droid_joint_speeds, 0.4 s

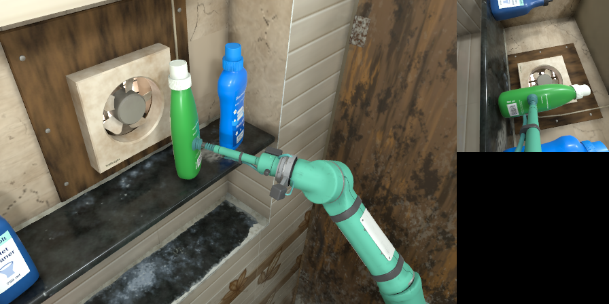R joints -50 3 -3 49 9 49 62, 386 514 484, 42 91 2, 1 -3 100, 0. Torso joints 426. Camera -314 456 1009, 78 -2 -62, -3 -100 1

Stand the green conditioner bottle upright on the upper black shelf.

[0.01, 0.00, 0.01, 0.02, 0.04, -0.02, -0.03, 1.00, 0.000]
